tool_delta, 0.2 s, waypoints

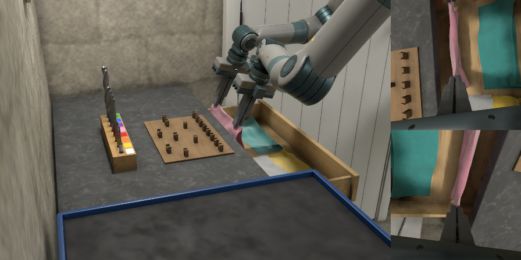R 77 576 1524, -34 93 14, -90 -27 -34, 2. L 133 577 1334, -34 93 14, 90 27 35, 2. Camera 1378, 0 41 91, 100 1 0

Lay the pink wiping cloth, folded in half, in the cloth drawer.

R503479503500500500498 L497521503500501500498
